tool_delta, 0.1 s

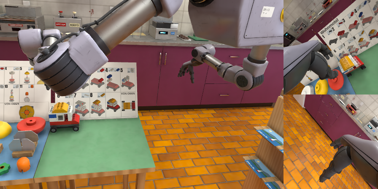R 315 448 1223, 0 100 0, -52 0 86, 96, tips 15 -12 123, 26 105 124, 5 106 125, -16 106 122, -40 102 103. L -359 355 794, 0 100 0, 21 0 -98, 50, tips 15 -14 124, 23 -79 125, 5 -79 126, -11 -40 66, -27 -37 60. Base. Camera 597, 3 43 90, 100 -7 0

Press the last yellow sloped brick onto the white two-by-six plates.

done
